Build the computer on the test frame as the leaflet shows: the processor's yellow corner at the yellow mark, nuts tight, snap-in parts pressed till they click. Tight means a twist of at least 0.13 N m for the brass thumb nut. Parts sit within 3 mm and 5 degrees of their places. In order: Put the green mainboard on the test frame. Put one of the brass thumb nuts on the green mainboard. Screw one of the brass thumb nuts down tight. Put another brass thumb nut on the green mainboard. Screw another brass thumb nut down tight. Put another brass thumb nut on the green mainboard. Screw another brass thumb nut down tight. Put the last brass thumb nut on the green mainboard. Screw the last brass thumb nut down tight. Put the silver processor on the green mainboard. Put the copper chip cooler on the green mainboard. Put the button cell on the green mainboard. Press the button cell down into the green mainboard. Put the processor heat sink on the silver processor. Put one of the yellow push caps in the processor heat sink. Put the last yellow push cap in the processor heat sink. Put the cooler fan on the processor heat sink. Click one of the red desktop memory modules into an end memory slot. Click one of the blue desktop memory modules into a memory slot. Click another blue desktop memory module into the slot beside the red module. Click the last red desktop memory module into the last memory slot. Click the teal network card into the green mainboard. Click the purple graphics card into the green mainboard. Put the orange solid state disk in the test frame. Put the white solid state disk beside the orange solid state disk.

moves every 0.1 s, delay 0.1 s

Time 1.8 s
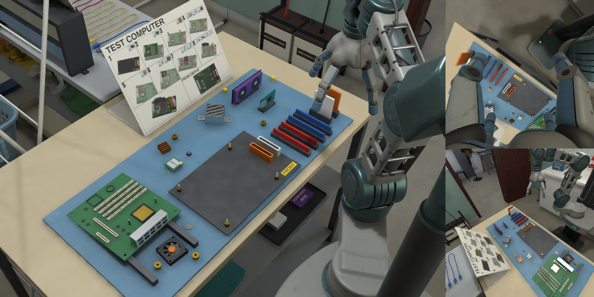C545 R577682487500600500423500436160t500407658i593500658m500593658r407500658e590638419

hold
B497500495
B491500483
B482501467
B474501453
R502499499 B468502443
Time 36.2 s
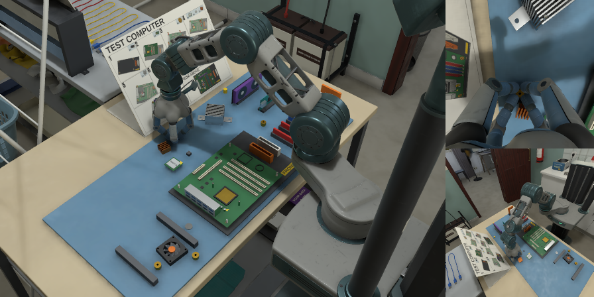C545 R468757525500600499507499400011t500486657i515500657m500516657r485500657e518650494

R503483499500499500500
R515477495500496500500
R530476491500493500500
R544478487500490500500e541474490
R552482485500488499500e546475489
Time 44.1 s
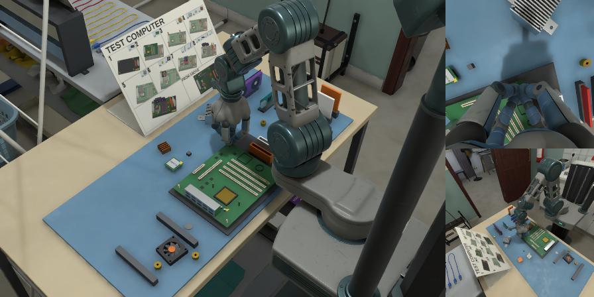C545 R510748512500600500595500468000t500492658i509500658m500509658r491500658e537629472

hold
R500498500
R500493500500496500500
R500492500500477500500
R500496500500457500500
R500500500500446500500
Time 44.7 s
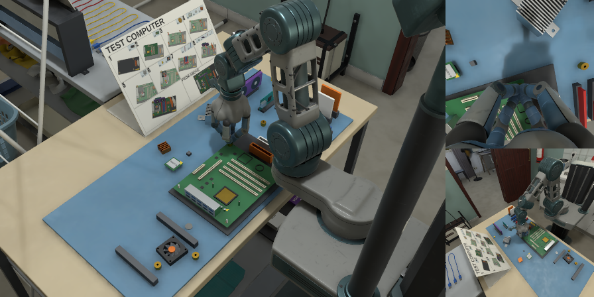C545 R510746512500600500598500482000t500492658i509500658m500509658r491500658e538628471

R500501500500444500500
R500500500500444500500
R500500500500444500500
R500500500500444500500
R500501500499444500500t500526482i463500470m500464471r536500471
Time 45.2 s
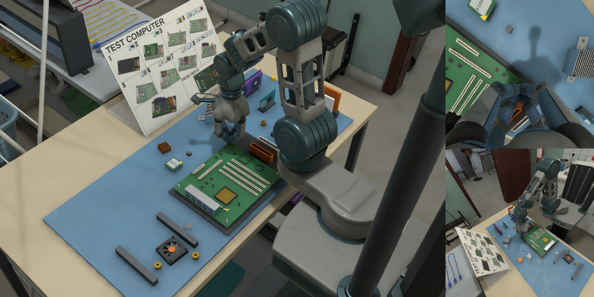C545 R510746512500600500567500574000t500492658i509500658m500509658r491500658e541628474

R500501500499444500500t500520487i470500478m500472479r529500479
R500500500500444500500t500514491i478500485m500480486r520500486e510500509
R500500500500444500500t500508495i488500492m500489493r511500493
R501500500500444500500t500503498i495500497m500496497r504500497
R500500500499444500500
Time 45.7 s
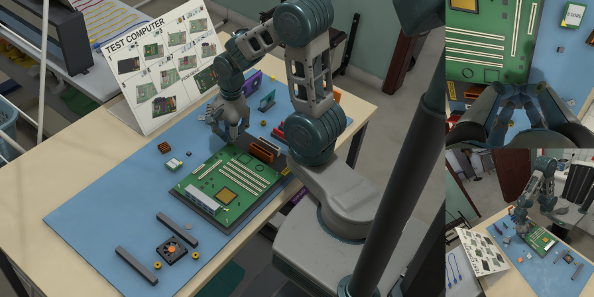C545 R510746512500600500470500595000t500491658i510500658m500510658r490500658e545628478

R500500500499444500500i494500497r505500497
R500501500500444500500t500504498m500495497r505500497
R500501500500444501500
R500500500500444500500
R500500500500444500500i494500497
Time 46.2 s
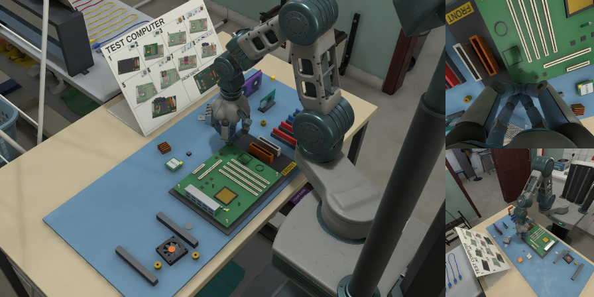C545 R510746512500600500402500522002t500490658i511500658m500511657r488500658e548628480

R500500500500444500500t500503498i495500497
R500500500500444500500
R500500500500444500500
R500500500500444500500
R500500500500444500500r504500498
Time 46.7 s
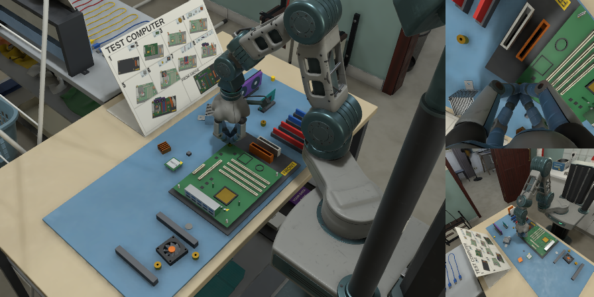C545 R510746512500600500432500427003t500489658i511500658m500511657r489500658e551629483

R500500500500444500500i495500497
R500501500500444500500t500501500i498500500m500498500r501500500
R500501500500448500500
R500505500500467500500r502500500
R500509500500492500500m500497499
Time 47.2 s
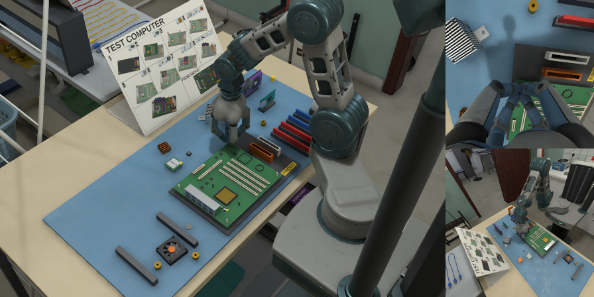C545 R510747512500600500526500404004t500489658i512500659m500512658r487500658e553630484

R500508500500523500500t500500499i499500498m500498499r502500499
R500504500500548501500t500506496i489500493m500490494r509500494
R500504500500559500500t500517488i473500480m500474481r526500481
R500504500500561500500t500527480i460500466m500461467r538500467
R500504500500562500500t500527480i459500465m500460466r539500466
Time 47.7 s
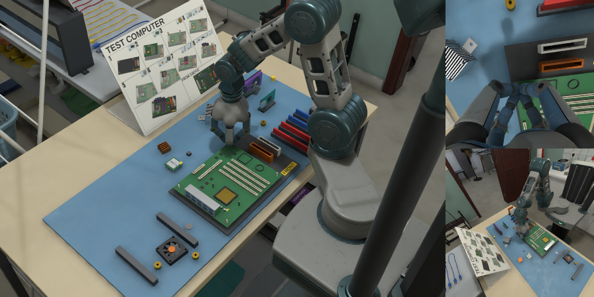C545 R510748512500600500481500402000t500490656i510500657m500510657r490500657e551630484

R500503500500562500500
R500503500500562500500
R500503500500562500500t500527481r539500467
R499504500500562500500i459500466
R499504500499562500500
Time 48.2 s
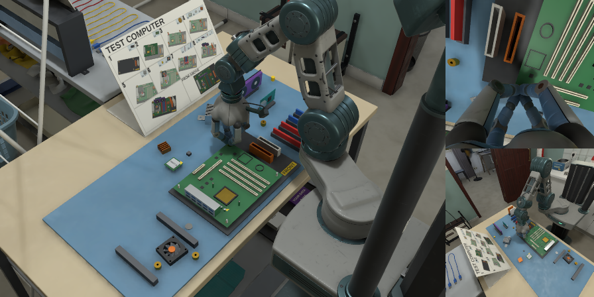C545 R510748512500600500403500475000t500491656i509500656m500509656r491500656e548629482

R499504500499562500500
R499504500500562499500
R499504500500562499500
R500504500500561500500
R500504500500561500500e495501498
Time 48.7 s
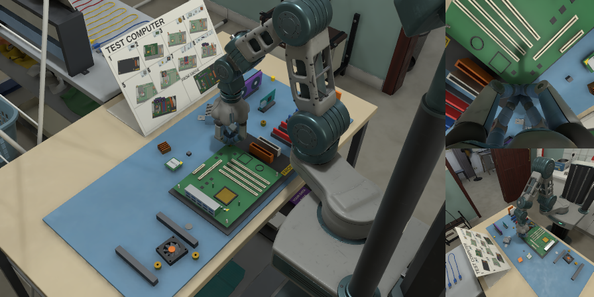C545 R510748512500600500435500576000t500491656i509500656m500509656r491500656e544629480

R500504500500562500500
R500504500500562500500
R500504500500562499500
R500504500500562499500
R500504500500562500500
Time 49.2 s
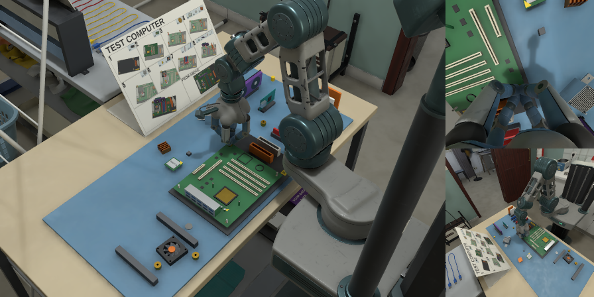C545 R510748512500600500540500592000t500491656i509500656m500509656r491500656e541629477

R500504500500562500500
R500504500500562500500
R500504500500561499500
R500504500500561499500
R500504500500562500500
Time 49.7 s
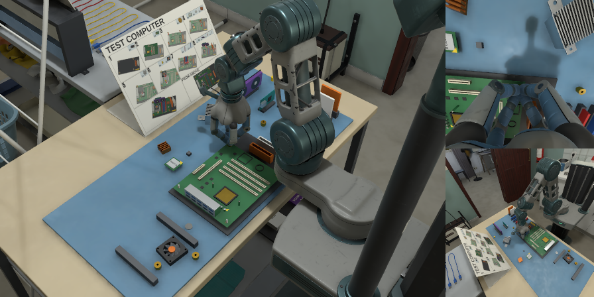C545 R510748512500600500600500504000t500491656i509500656m500509656r491500656e537629474

R500504500500558500500
R500504500500537500500
R499504500500515500500
hold
hold
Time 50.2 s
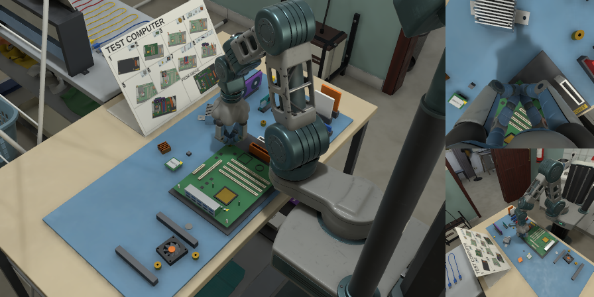C545 R510748512500600500574500433000t500491656i509500656m500509656r491500656e535629471

R499498500
R499492500500496500500
R500492500500476500500
R501496500500453500500t500527481i459500465
R500500500500442500500
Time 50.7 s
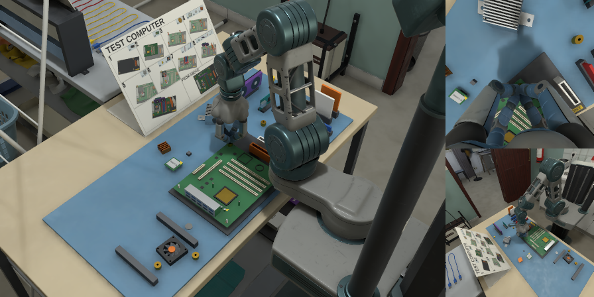C545 R510746512500600500583500444000t500492656i509500657m500509656r491500656e536628470

R500501500500440500500
R500501500500440500500
R500500500499440500500
R500500500499440500500t500525483i462500468m500463470r537500470
R500500500500440500500t500520488i468500477m500470478r530500479
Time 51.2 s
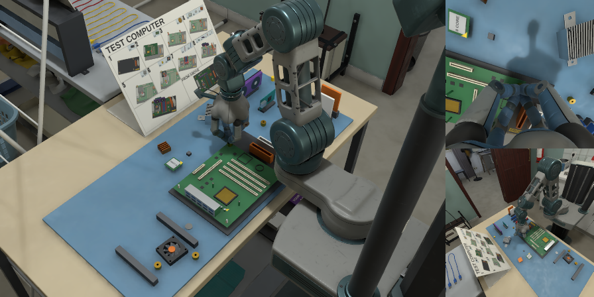C545 R510746512500600500588500548000t500492656i509500657m500509656r491500656e539628473

R501500500500441500500t500514491i476500484m500478485r522500485
R501500500500442500500t500508495i485500491m500487492r513500492
R500501500499442500500t500502499i494500497m500496498r504500498
R500501500499441500500t500501500i497500498m500498499r502500499
R500500501500441500500t500501499
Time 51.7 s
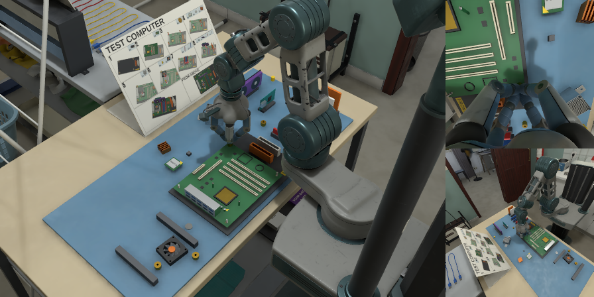C545 R510746512500600500497500600001t500490656i510500657m500510657r489500657e543628476

R500500501500440501500m500497498r503500498
R500500500499440500500
R500500500500440500500t500502499
R500500500500440500500
R500501500500440500500
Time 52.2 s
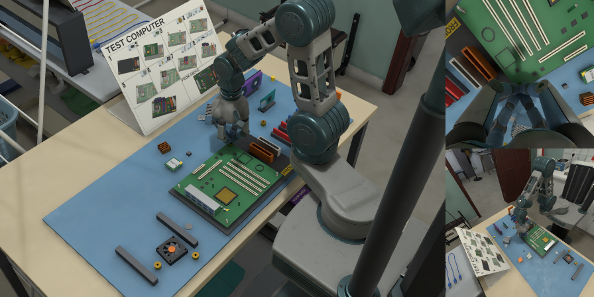C545 R510747512500600500409500542003t500489657i511500657m500511657r488500657e546628479

R500501500500440500500
R500500500500440500500
R500500499500440500500
R500500500500440500500
R500500500500440500500
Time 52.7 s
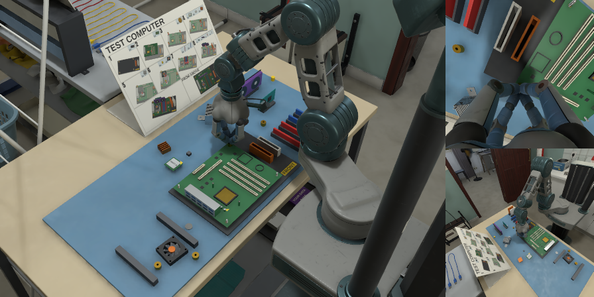C545 R510747512500600500422500437003t500489657i511500657m500511657r488500657e549629482

R500500500500440500500
R500500500500440500500
R500501500500443500500r504500498
R501506500500463500500
R500510500500488500500
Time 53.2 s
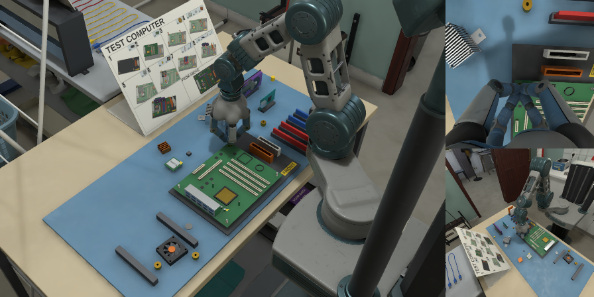C545 R510747512500600500520500402003t500489657i511500657m500511657r488500657e552630484

R500508500500520500500
R500505500500546500500t500506497i490500495m500491495r509500495
R500505500500559500500t500517490i473500483m500475484r525500484
R500505500500562500500t500527482i460500468m500462469r538500469
R499505500500562500500t500527481i459500465m500460467r540500467
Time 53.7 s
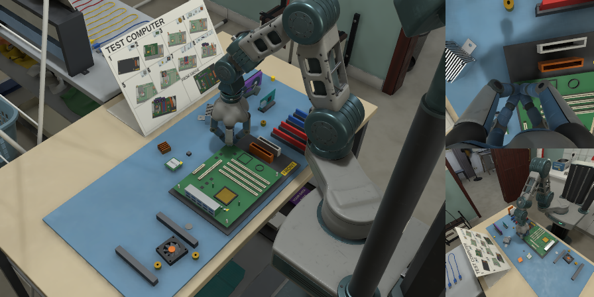C545 R510749512500600500479500402001t500490656i510500657m500510656r490500656e550630484

R499505500500562500500t500527481
R499505500500562500500e494501501
R499505501500562500500i459500466
R499505501500561500500
R499505501500562500500t500528481m500460467
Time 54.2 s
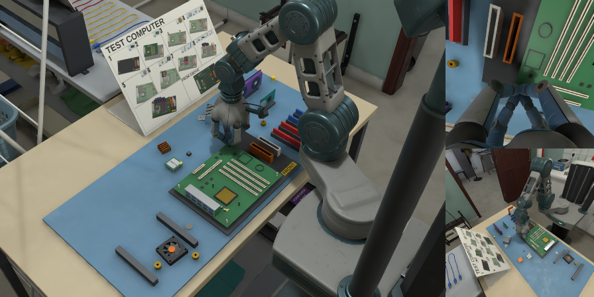C545 R510749512500600500403500476000t500491656i509500656m500509656r491500656e548629482

R500505501500562500500
R500505501500562500500
R500505501500562500500i459500465r540500467
R500506501500562500500
R500506500500562500500
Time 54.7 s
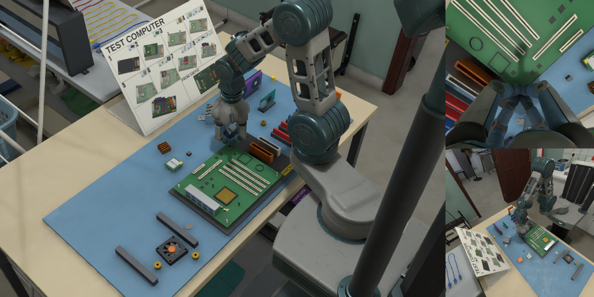C545 R510749512500600500436500577000t500491656i509500657m500509656r491500656e544629480

R500506500500562499500
R500506500500561500500
R500506500500559500500
R500506500500560500500
R500506500499561500500
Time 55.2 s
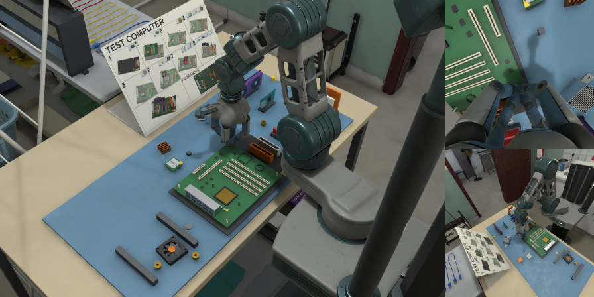C545 R510749512500600500540500592000t500491656i509500657m500509656r491500656e540628476

R500506500500562500500
R500506500500562500500
R500506500500562500500
R500506500500562500500
R499506500500562499500
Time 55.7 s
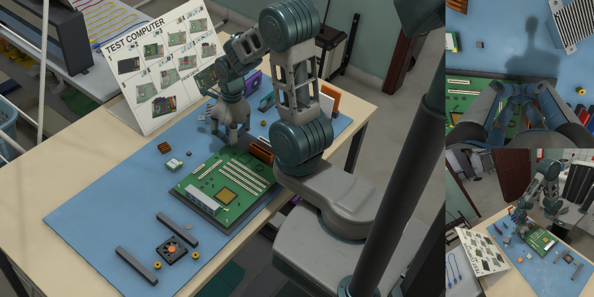C545 R510749512500600500600500504000t500491656i509500657m500509656r491500656e537629473

R499506500500560499500
R499506500500541500500
R499506500500518500500
hold
hold
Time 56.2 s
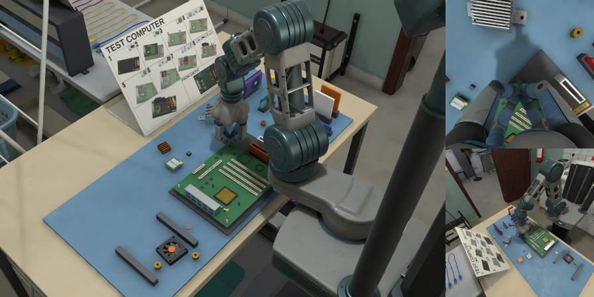C545 R510749512500600500572500430000t500491656i509500657m500509656r491500656e534629471

R499499500
R499494500500496500500
R500493500500476501500m500460466
R500495500500453501500i459500465
R500500500500442500500
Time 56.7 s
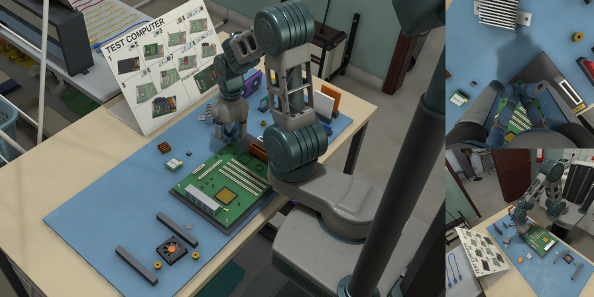C545 R510747512500600500581500441000t500492656i509500657m500509656r491500657e535629470

R500501500500440500500
R501500500500440500500
R501500500500440500500
R500500500500440500500
R500500500500440500500t500525482i461500468m500463469r537500469
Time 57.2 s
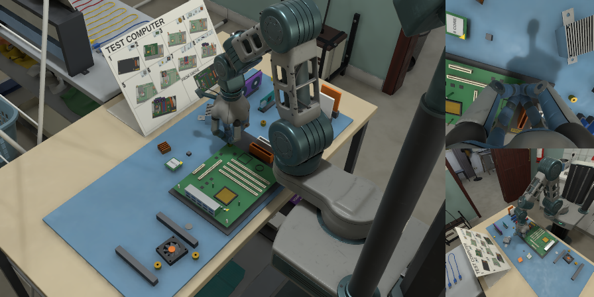C545 R510747512500600500589500545000t500492656i509500657m500509656r491500657e538628472

R500501500499440500500t500520487i468500476m500470477r530500477
R500501500499440500500t500514491i476500484m500478485r522500485
R500500501500440500500t500508495i485500490m500487491r513500491e511500509
R500500500500440501500t500502499i494500497m500496497r504500497
R500500500499440500500t500501500i496500498m500498499r502500499
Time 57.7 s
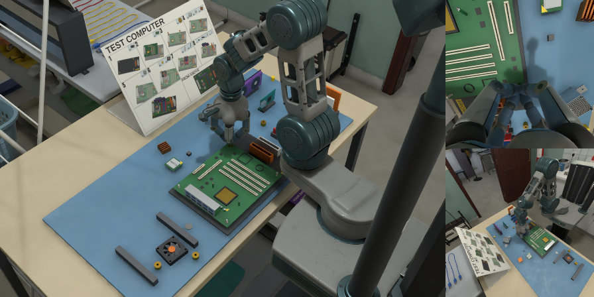C545 R510747512501600500499500600000t500491656i510500657m500509657r490500657e542628476

R500501500499440500500i496500498
R500501500500440500500t500501499m500497498r503500498
R500500500500440500500
R500500500500440500500
R500500500499440500500t500502499
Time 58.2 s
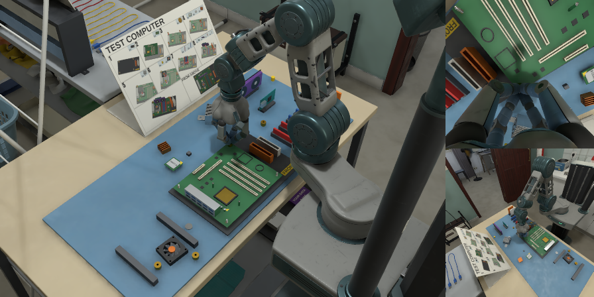C545 R510747512500600500410500543004t500489657i511500658m500511657r488500657e546628479

R500500500500440500500
R500500500500439500500
R500501500500439500500
R500501500500440500500
R500500500500440500500
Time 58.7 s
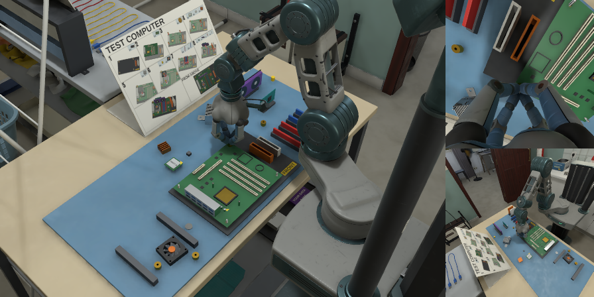C545 R510747512500600500422500437004t500489657i511500658m500511657r488500657e549629482

R500500500500440500500
R500500500500440500500
R500501500500444500500
R500506500500465500500
R500510500500491500500
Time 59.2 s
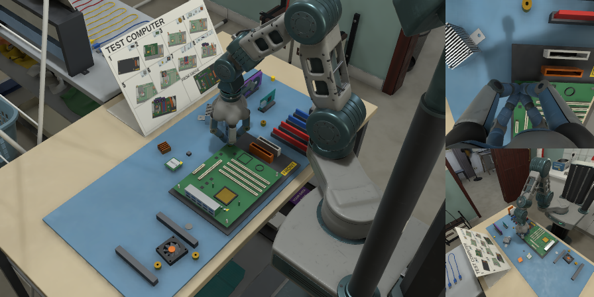C545 R510748512501600500520500402004t500489657i511500658m500511657r488500657e551630484

R500508500500523500500r504500498
R500507500500548501500t500512493i480500488m500481489r519500489
R500507500499559501500t500523485i466500475m500467476r534500476
R499507500499561500500t500528480i459500465m500460466r540500466
R499507500500562499500m500461467r539500467
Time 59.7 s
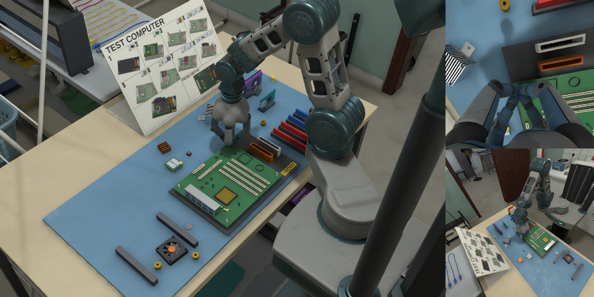C545 R510749512500600500475500403000t500491656i510500656m500510656r490500656e550630484

R499507500500562499500
R499507500500562500500t500527481i460500466
R499507501500562500500m500460467r539500467
R499507501500562500500
R499507501500562500500t500528481i459500466r540500467
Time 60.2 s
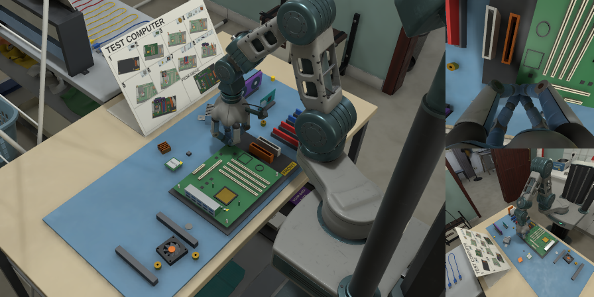C545 R510749512500600500402500480000t500491656i509500656m500509656r490500656e547629482

R499507501500562500500
R499507501500562499500
R500507501500562499500
R500507501500562500500
R500507501500562500500
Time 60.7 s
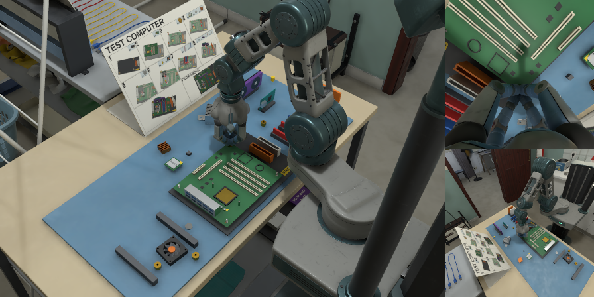C545 R510749512500600500440500580000t500491656i509500656m500509656r490500656e543629479

R500507500500562500500
R500507500500562499500
R500507500500562499500
R500507500500562500500
R500507500500562500500
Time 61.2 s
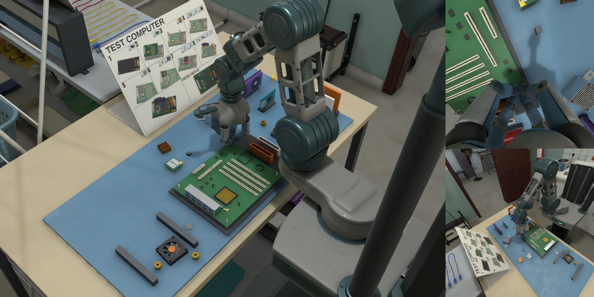C545 R510749512500600500546500589000t500491656i509500656m500509656r490500656e539629476

R500508500500562500500
R500508500500562499500e492503500
R500508500500562499500e493503501
R500508500500562500500e491503500
R500508500500562500500
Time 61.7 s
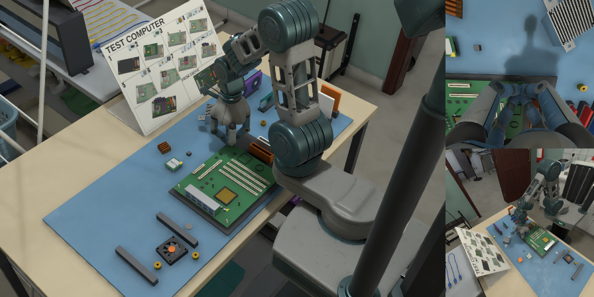C545 R510749512500600500600500498000t500491656i509500656m500509656r490500656e536629473

R499508500500558500500
R499508500499537500500
hold
R499508500500503500500
hold
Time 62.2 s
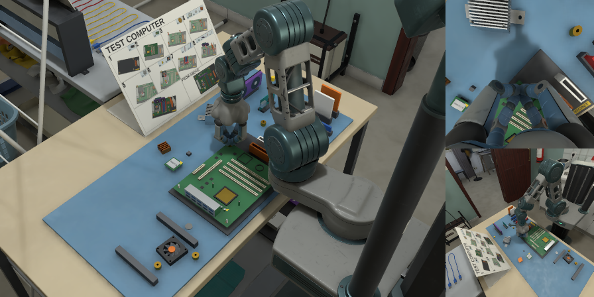C545 R510749512500600500570500429000t500491656i509500656m500509656r490500656e534629471

hold
R499501500
R499495500499497500500
R499494500500476500500
R500495500500453500500
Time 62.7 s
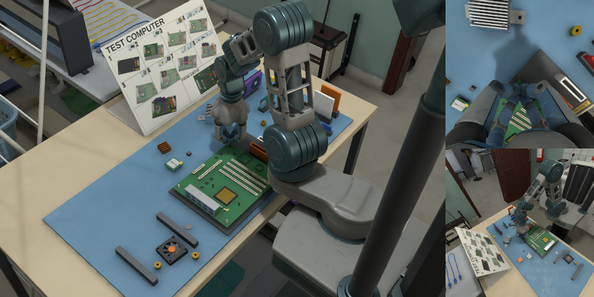C545 R510748512500600500571499430000t500491656i509500657m500509657r491500656e534629471

R501499499500442500500
R500501500500440501500
R500501500500439501500
R501500500500439500500
R500500500500440500500
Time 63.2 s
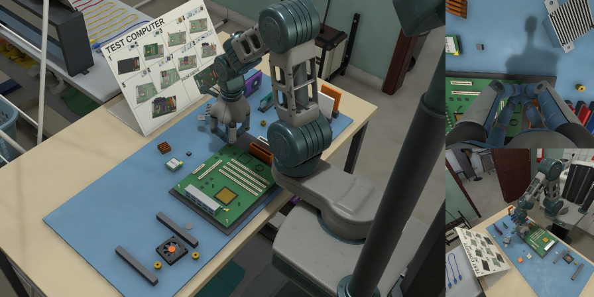C545 R510747512500600500597500522000t500491656i509500657m500509656r491500656e537628472

R500500500500440500500
R500501500500440500500t500523485i465500473m500466474r533500474
R501501500499440500500t500517489i472500480m500474481r526500481
R501501500499440500500t500511493i480500487m500482488r518500488
R500500501500439500500t500505497i489500494m500491495r509500495
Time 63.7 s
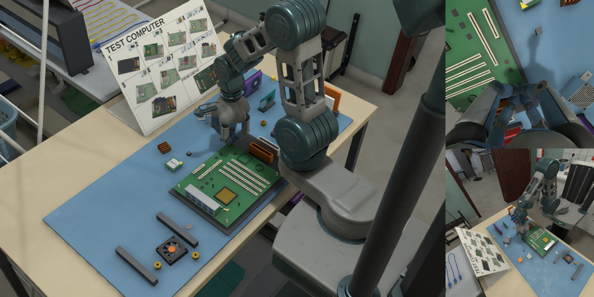C545 R510747512500600500523500597000t500491656i509500657m500509656r491500656e541628475

R500500500500439500500t500501500i497500498m500498499r502500499
R500500500500440500500t500501499m500498498
R500501500500440500500r503500498
R500501500500440500500
R500500500500440500500
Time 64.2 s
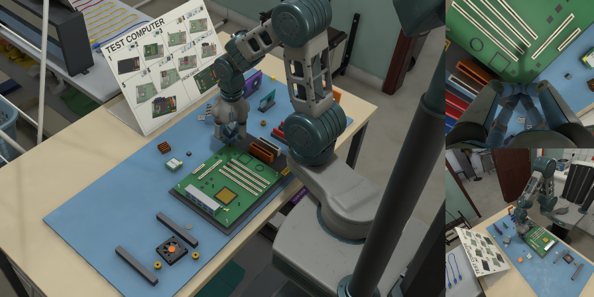C545 R510748512500600500422500563004t500489657i511500658m500511657r488500657e544628478

R500500500500439500500
R500500500500439500500
R500500500500440500500t500502499
R500500500500440500500
R500501500500440500500
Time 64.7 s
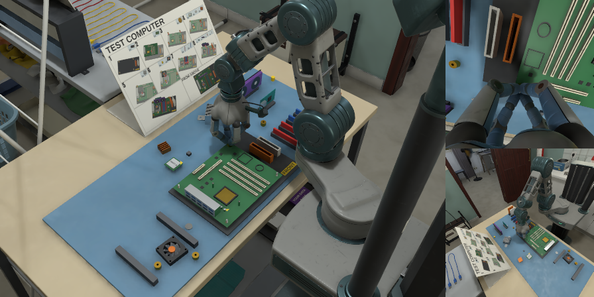C545 R510748512500600500410500457004t500489657i511500658m500511657r488500657e548629481

R500501500500440500500
R500500500500439500500
R500500500500439500500
R500502500500444500500
R500509500500465500500
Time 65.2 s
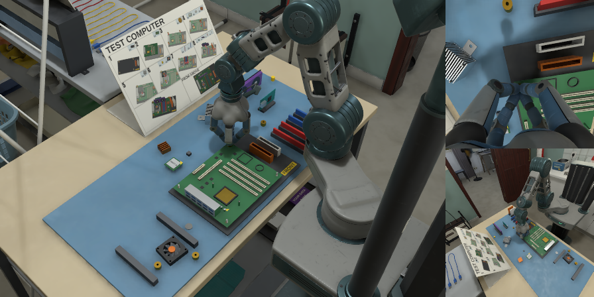C545 R510748512500600500500500400004t500489657i511500658m500511657r488500657e550630483

R500515500500491500500
R500513500500523500500t500507496i489500494m500489494r511500494
R500513500499548500500t500518489i473500482m500473483r527500482
R500513500499559500500t500527481i460500468m500461469r539500468
R500513500500562500500t500527481i459500466m500460467r539500467
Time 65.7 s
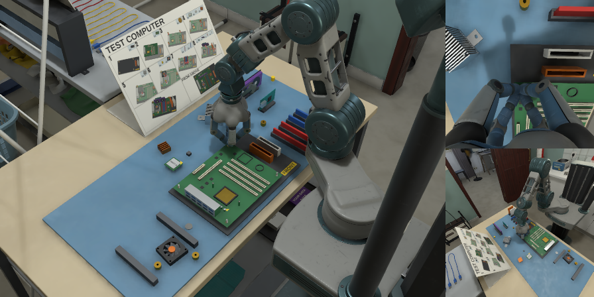C545 R510749512500600500497500400001t500490656i510500656m500510656r490500656e549630484

R499513500500562499500t500527482m500461468
R499513500499562499500r539500468
R499513500499562500500
R499513500500562500500
R499513500500562499500i459500467m500460468
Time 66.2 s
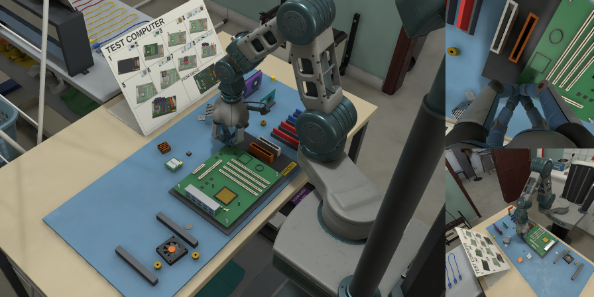C545 R510749512500600500409500459000t500491655i509500656m500509655r491500656e546629482

R499513501499562499500
R500513501499562500500t500528481
R500514500500562500500i459500466m500460467
R500514500500562499500
R499514500499562499500
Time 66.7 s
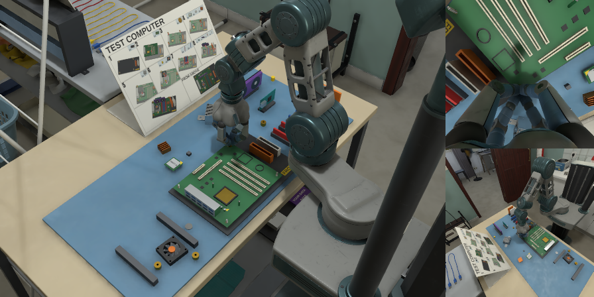C545 R510749512499600500424499565000t500491656i509500656m500509656r491500656e543629479

R500514500499562499500
R500514500500562499500
R500514500500562499500
R500514500500562500500
R500514500499562500500
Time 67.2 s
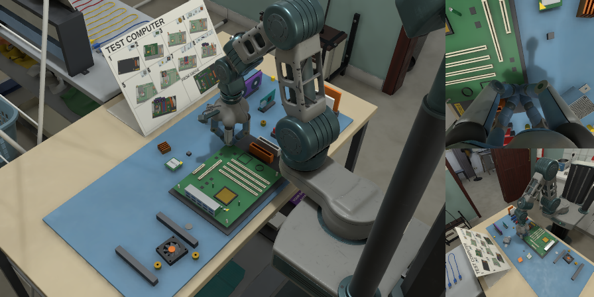C545 R510749512500600500525500597000t500491656i509500656m500509656r491500656e539629476

R500514500499562499500
R500514500499562499500
R500514500500563499500
R500514500500563500500e491505505
R500514500499563500500r540500467
